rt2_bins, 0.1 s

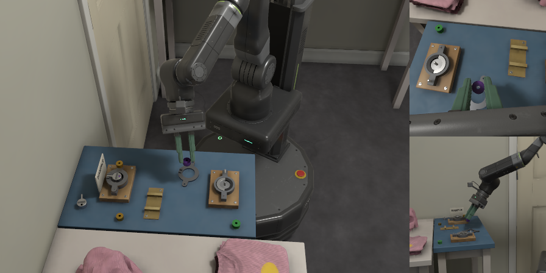R 530 44 862, 46 40 -79, 67 -75 0, 20. Base. Camera 1190 514 1792, -58 -37 -72, -53 85 0

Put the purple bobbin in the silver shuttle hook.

0 126 146 127 128 128 132 220 128 128 128
